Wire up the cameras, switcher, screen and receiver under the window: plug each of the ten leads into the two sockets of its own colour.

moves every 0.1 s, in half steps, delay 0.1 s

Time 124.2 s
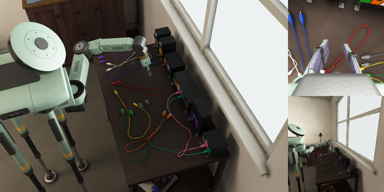C550 R496844591519598508540500408043e399809599

R521502627506494492500
R519506621506496494500
R518514607504498496500
R515522583
R510524552
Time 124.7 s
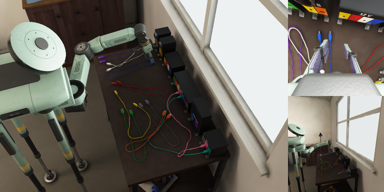C550 R500846622523597510543499410043e400811599

R507518524
R504508508
hold
hold
hold
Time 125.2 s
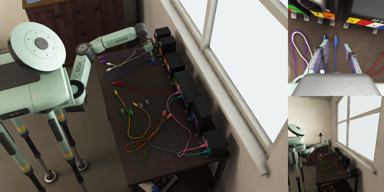C550 R501849627523597511543500410043e402813599

hold
R500522500500502502480
R500544502498504504500
R502556502498504504500
R500554500498504502500
R500542500
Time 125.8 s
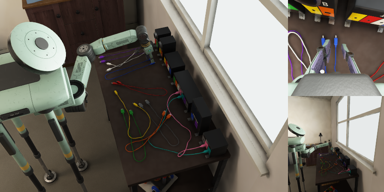C550 R501856627522597510541500409028e402816599

R500526500
R500512500
hold
hold
R500500500500500502476
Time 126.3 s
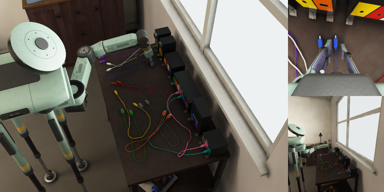C550 R501863627521597509540500408023e402819599

hold
R500500500500500500500
hold
hold
hold
